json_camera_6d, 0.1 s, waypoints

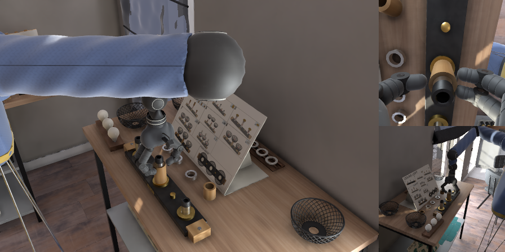R -97 138 1217, 2 83 56, -85 30 -42, 44, tips 0 -34 159, 15 32 160, -15 32 160. Base. Camera 877, -2 -83 -55
{"arm": {"position": [-0.097, 0.138, 1.217], "rotation": [0.520, 0.469, -0.714, -0.854, 0.303, -0.424], "gripper": 0.044, "thumb": [0.000, -0.034, 0.159], "index": [0.015, 0.032, 0.160], "middle": [-0.015, 0.032, 0.160]}, "base": [0.000, 0.000, 0.000]}

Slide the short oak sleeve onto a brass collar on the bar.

{"arm": {"position": [-0.097, 0.121, 1.206], "rotation": [0.520, 0.468, -0.714, -0.854, 0.303, -0.423], "gripper": 0.044, "thumb": [0.000, -0.034, 0.159], "index": [0.015, 0.032, 0.160], "middle": [-0.015, 0.032, 0.160]}, "base": [0.000, 0.000, 0.000]}
